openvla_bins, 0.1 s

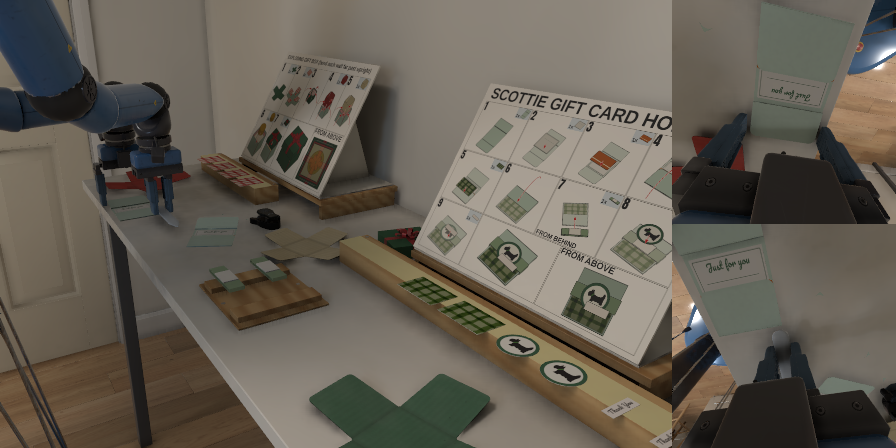R -371 -37 1320, 2 94 33, 86 -18 47, 19. L -483 -65 1434, 0 94 34, -86 17 -47, 94. Base. Camera 452, -1 -94 -35

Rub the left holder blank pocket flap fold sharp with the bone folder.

128 128 128 128 128 128 24 127 123 126 128 128 128 255 128 128 128
